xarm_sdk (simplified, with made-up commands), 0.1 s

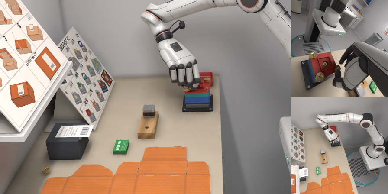R 514 -204 888, -3 4 -100, -63 77 4, 14, tips 25 42 155, 25 92 157, 9 62 103, -14 57 90, -31 57 80. Base. Camera 423 1433 1677, 13 -89 -44, -99 -11 -9
arm.set_servo_cartesian([513.7, -203.9, 887.6, 177.5, 0.1, -140.6])
arm.set_gripper_position(88)
arm.move_thumb(24.7, 41.6, 154.6)
arm.move_index(24.6, 91.8, 156.8)
arm.move_middle(8.6, 62.1, 103.5)
arm.move_ring(-13.8, 56.8, 90.1)
arm.move_little(-30.8, 56.6, 79.7)
base.move(0.0, 0.0, 0.0)

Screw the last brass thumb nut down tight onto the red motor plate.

arm.set_servo_cartesian([517.6, -197.7, 897.7, 177.3, 0.6, -136.6])
arm.set_gripper_position(86)
arm.move_thumb(24.7, 41.1, 154.6)
arm.move_index(24.3, 90.9, 156.7)
arm.move_middle(8.6, 62.1, 105.5)
arm.move_ring(-13.8, 57.3, 92.4)
arm.move_little(-30.0, 56.5, 81.3)
